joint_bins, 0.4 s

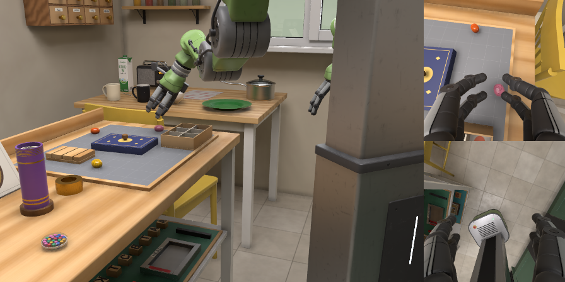R joints 16 -37 62 94 110 162 -153, 367 -272 105, 4 2 -100, -40 -91 -3, 126, tips 18 -74 147, 18 74 147, -18 74 147, -18 -74 147. L joints -10 20 33 47 119 103 -60, 675 214 86, 32 43 -84, 80 -60 0, 26, tips 18 21 147, 18 -21 147, -18 -21 147, -18 21 147. Torso joints 763. Base. Camera -620 578 377, 88 -38 -29, -40 -92 0

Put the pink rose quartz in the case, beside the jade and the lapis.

128 127 128 129 128 128 128 255 128 128 128 128 128 128 128 128 128 128 128 128 128 157 104 105 124 117 159 54 128 128 128 128 128 128 128 128 128 128 128 128 128 128 128 128
